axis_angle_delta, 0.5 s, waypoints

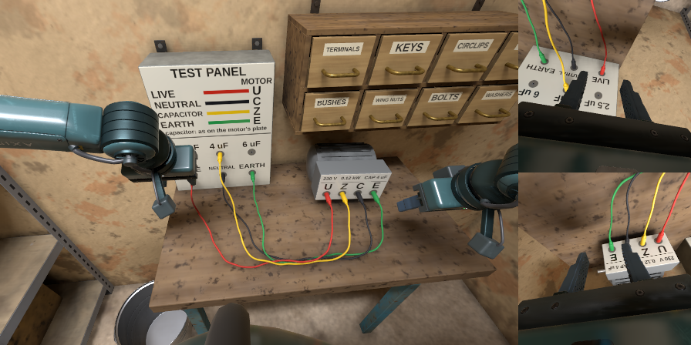R 394 -359 146, 50 -1 -86, 2 100 0, 50. L 486 124 175, 50 0 -86, 1 100 0, 50. Base. Head -6 41. Camera 113 -8 513, 75 -7 -66, -10 -100 0

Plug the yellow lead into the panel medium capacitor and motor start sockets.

right position: -0.1 -5.5 2.3; rotation: -0.24 0.03 0.97 1.7
left position: -4.7 5.0 -0.6; rotation: 0.41 0.88 0.23 0.4
head: 0.1 0.0
